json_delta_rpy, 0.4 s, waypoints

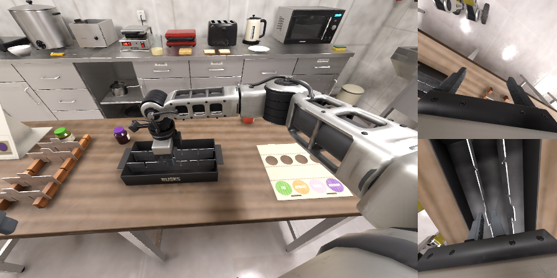R 466 -22 923, 0 0 -100, 96 -30 1, 17. L 308 304 1055, 0 0 -100, -5 100 0, 91. Base. Head -20 44. Camera 117 -28 1336, 67 -25 -70, -34 -94 0

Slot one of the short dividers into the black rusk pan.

{"right": {"position": {"x": -23.7, "y": -40.0, "z": 62.1}, "rotation": {"roll": 0.0, "pitch": 0.1, "yaw": 0.0}, "grip": 0.18}, "left": {"position": {"x": 64.3, "y": 30.5, "z": -29.5}, "rotation": {"roll": 0.1, "pitch": 0.0, "yaw": 23.9}, "grip": 0.63}, "base": {"forward": -0.1, "left": 0.0, "turn_left": 0.0}}
